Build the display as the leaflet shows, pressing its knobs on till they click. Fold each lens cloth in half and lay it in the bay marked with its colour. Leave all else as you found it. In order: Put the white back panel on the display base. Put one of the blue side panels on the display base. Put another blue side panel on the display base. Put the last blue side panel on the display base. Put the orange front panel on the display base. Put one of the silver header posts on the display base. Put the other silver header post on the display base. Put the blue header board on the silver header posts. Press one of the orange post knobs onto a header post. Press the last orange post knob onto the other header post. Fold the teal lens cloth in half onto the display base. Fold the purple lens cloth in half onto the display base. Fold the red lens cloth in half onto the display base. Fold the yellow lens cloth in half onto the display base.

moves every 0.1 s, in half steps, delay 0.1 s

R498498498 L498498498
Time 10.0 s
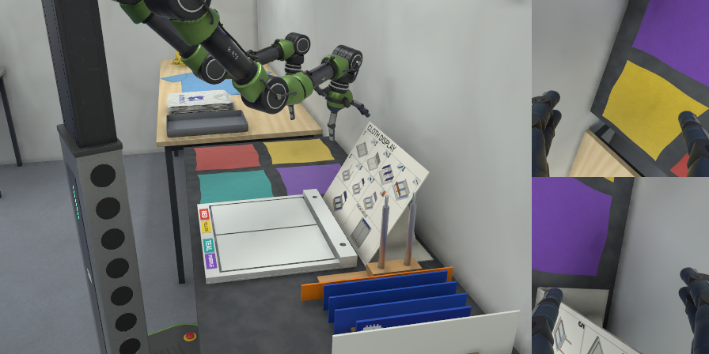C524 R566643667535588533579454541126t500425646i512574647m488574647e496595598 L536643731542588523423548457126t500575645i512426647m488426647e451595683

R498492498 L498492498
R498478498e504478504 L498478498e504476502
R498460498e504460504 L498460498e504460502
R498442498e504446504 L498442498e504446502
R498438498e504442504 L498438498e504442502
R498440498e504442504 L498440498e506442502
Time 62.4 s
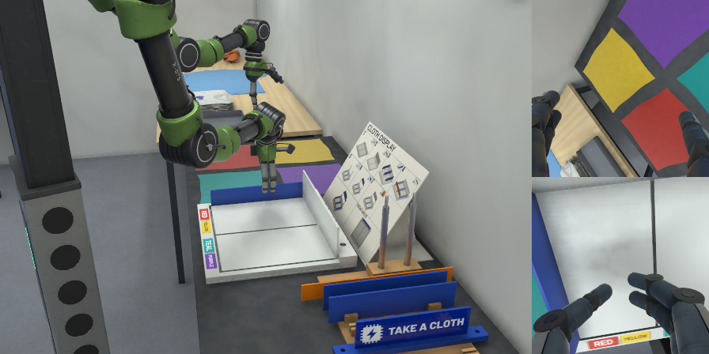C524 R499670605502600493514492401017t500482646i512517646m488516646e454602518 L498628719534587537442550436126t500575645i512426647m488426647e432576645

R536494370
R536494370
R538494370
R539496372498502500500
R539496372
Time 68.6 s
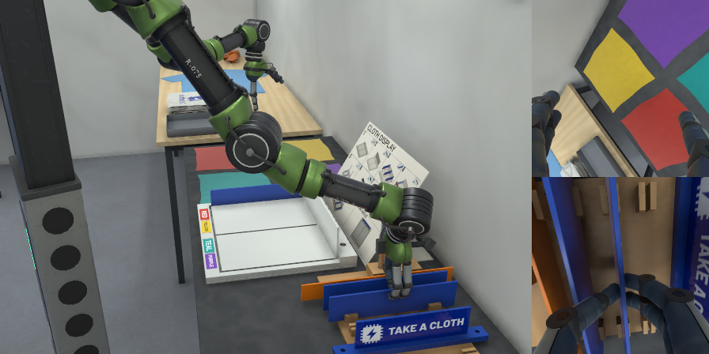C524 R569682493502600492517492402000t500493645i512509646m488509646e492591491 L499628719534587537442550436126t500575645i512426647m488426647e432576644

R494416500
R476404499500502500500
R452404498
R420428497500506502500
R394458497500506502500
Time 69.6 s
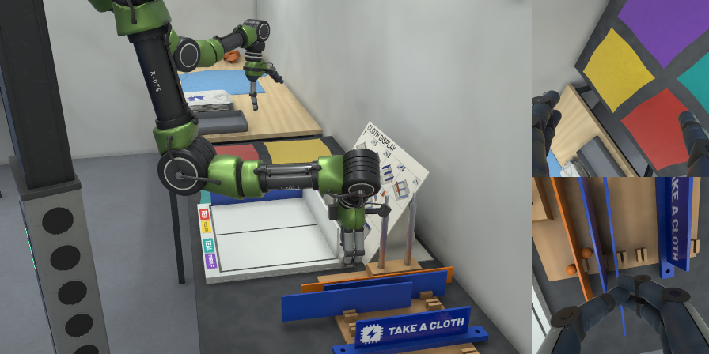C524 R540662493502600492511492401000t500501641i512504644m488504644e458604495 L498628719534587537442550436126t500575645i512426647m488426647e432576645

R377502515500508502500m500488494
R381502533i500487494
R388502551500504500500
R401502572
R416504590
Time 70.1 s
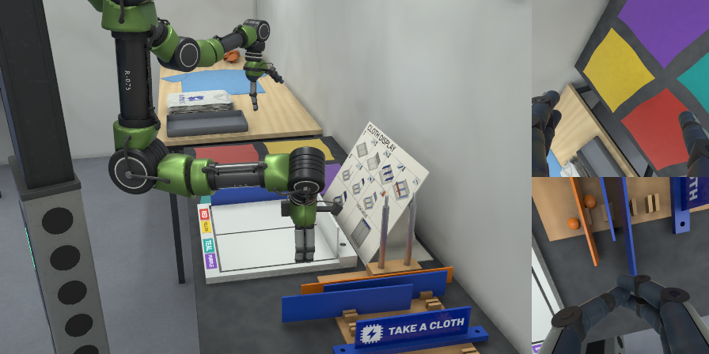C524 R515662499501600491506491401000t500502641i512504645m488504644e432605499 L498628719534587537442550436126t500575645i512426647m488426647e433576645

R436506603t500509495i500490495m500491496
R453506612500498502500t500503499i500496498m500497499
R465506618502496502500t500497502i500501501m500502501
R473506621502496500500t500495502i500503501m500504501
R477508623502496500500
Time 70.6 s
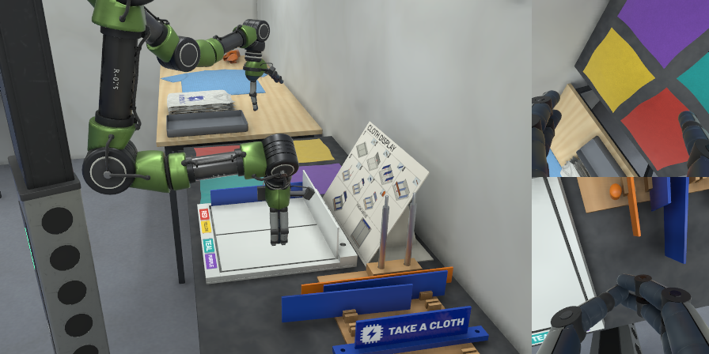C524 R503663521501600490507490401000t500500642i512506646m488506645e419603494 L498628719534587537442550436126t500575645i512426647m488426647e433576645

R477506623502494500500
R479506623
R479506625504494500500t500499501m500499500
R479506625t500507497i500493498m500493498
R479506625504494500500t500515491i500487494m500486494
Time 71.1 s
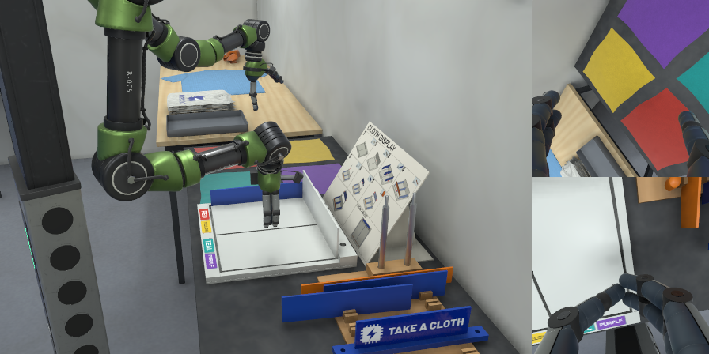C524 R499665547501600490511490401000t500496643i512507646m488508646e426604488 L498628719534587537442550436126t500575645i512426647m488426647e433576645

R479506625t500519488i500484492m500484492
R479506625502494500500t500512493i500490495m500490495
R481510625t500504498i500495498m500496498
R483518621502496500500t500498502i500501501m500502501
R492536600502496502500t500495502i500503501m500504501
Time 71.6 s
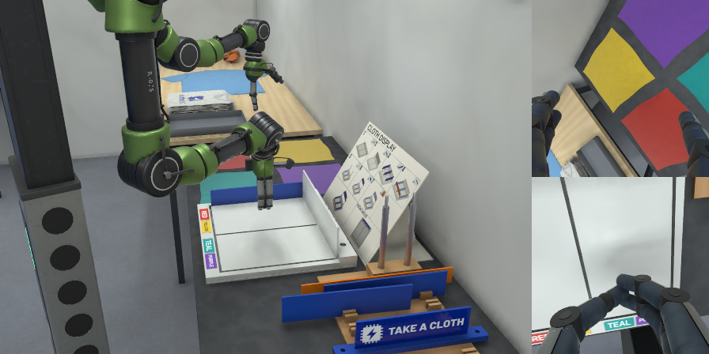C524 R495667573502600491514490401000t500500642i512505645m488505645e439605494 L498628719534587537442550436126t500575645i512426647m488426647e433576645

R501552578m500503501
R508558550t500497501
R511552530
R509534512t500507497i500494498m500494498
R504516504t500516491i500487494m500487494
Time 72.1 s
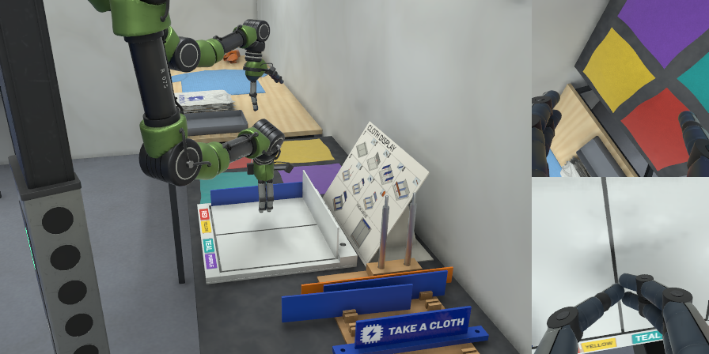C524 R496677587501600491516491402000t500496643i512507646m488508646e447605505 L498628719534587537442550436126t500575645i512426647m488426647e433576645

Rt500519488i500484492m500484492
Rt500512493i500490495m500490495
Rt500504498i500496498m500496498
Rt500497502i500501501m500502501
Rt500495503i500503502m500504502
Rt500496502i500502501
